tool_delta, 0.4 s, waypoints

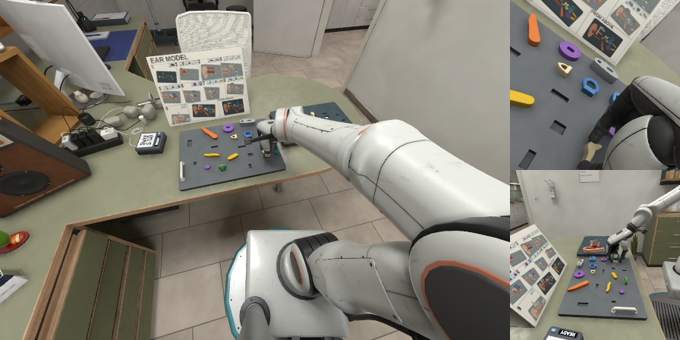R 40 561 476, -1 100 0, -22 0 98, 14, tips 21 41 176, 22 91 178, 9 62 97, -13 57 87, -29 57 78. Camera 602, 0 83 56, 100 0 0

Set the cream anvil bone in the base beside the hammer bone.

R491504462500500500486t501514497i502487496m500500494r500501495l500501496
